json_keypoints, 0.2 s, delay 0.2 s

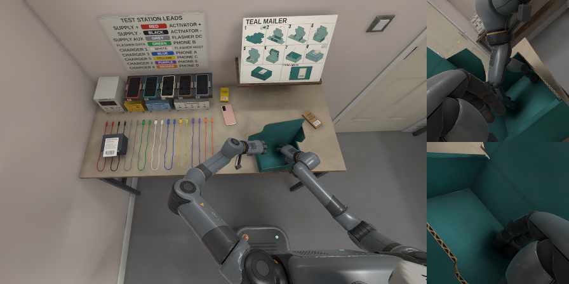R 572 -64 839, 1 0 -100, 91 42 1, 67, tips 18 5 124, 27 88 125, 6 89 125, -16 88 121. L 567 96 939, 16 -22 -96, -15 96 -24, 37, tips 17 -20 124, 26 -74 125, 6 -74 125, -15 -73 121. Base. Camera 191 300 1940, 41 2 -91, -2 -100 -3
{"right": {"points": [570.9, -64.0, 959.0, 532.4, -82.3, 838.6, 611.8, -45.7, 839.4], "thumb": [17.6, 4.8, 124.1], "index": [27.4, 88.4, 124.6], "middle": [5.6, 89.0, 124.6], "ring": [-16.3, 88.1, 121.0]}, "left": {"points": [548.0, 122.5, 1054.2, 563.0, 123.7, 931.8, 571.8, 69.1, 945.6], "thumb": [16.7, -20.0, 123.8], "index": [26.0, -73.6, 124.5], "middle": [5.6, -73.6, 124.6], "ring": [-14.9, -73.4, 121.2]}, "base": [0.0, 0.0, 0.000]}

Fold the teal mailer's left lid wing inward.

{"right": {"points": [568.7, -64.1, 951.4, 538.0, -78.7, 830.8, 604.0, -48.6, 832.1], "thumb": [18.0, 8.9, 124.1], "index": [27.4, 85.4, 124.6], "middle": [5.6, 87.0, 124.6], "ring": [-16.4, 88.0, 121.0]}, "left": {"points": [545.5, 211.8, 1052.6, 558.3, 175.6, 937.0, 569.7, 140.5, 956.8], "thumb": [16.8, -28.5, 123.8], "index": [25.7, -66.6, 124.5], "middle": [5.6, -64.8, 124.6], "ring": [-14.6, -63.4, 121.2]}}
